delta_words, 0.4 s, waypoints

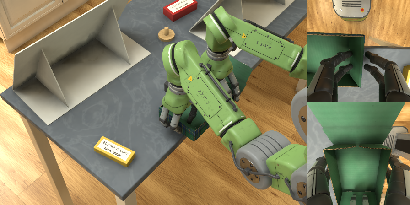R 151 976 830, 0 100 0, 75 0 -66, 126, tips 19 -77 145, 18 73 146, -18 72 147, -18 -78 143. L 45 975 712, 0 100 0, -66 0 -75, 28, tips 18 22 147, 18 -23 147, -18 -23 147, -18 22 147. Base. Camera 1008, -2 78 63, 100 3 0

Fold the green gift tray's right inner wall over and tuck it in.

R right 1 up 3 close 5t500503502i500499501m500499501r500498500 L right 1 down 7 away 1 close 2t500500500i500501500m500503499r500500500 B500500500
